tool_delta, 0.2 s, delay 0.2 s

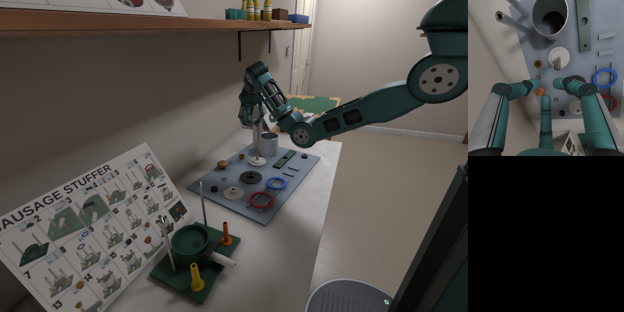R 54 336 938, -3 98 20, 17 20 -97, 28, tips 0 -22 152, 19 11 152, -19 11 152. Base. Camera 1414, -2 47 88, 100 5 0

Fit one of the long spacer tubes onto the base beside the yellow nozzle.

R540405513503502506499t500500500i499500500m501500500 B500500500
